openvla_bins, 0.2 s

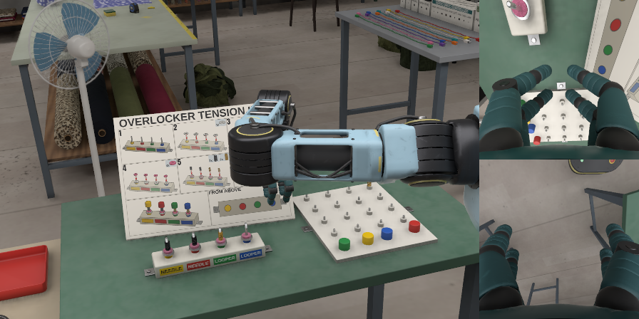R 854 -81 1221, 5 90 42, -100 4 5, 112, tips 19 -66 131, 19 66 131, -19 66 131, -19 -66 131. L 86 82 1367, 5 91 42, -19 -41 89, 18, tips 19 17 131, 19 -17 131, -19 -16 131, -19 17 131. Base. Camera 770, -5 -90 -42

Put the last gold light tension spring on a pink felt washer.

128 128 128 128 128 128 255 128 128 128 128 128 128 128 128 128 128 128 128 157 122 147 129 134 130 41 128 128 128 128 128 128 128 128 128 128 128 128 128 128 128
